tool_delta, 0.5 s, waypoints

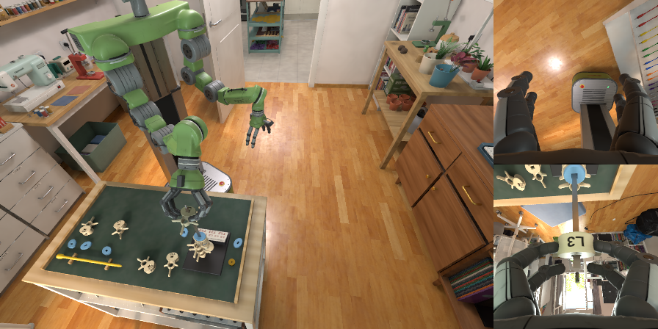R -210 568 329, -12 74 -67, 98 -1 -19, 43, tips 18 -29 131, 18 30 131, -18 24 130, -18 -24 129. L 21 783 946, 0 100 0, -63 0 -77, 126, tips 18 74 147, 18 -74 147, -18 -74 147, -18 74 147. Base. Camera 877, -4 72 69, 100 6 0

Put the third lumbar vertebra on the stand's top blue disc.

R559499563500500500485t500505498i499493499m500499500r500501500 L500500500 B500500500
